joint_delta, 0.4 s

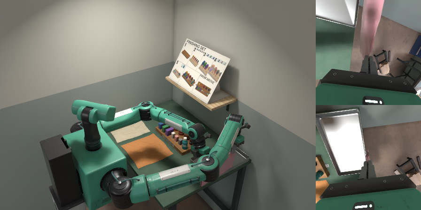R joints 98 22 -91 51 -89 98 -154, 781 -235 185, 1 -6 -100, 5 -100 6, 2. L joints 95 -5 -85 74 97 -74 81, 561 -244 185, 2 -38 -93, 3 -93 38, 2. Torso joints 543. Base. Camera -269 -1079 1321, 46 71 -54, 84 -55 -1

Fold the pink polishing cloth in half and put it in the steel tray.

R500496498493499502498499 L499501500499500500498501 B563530490
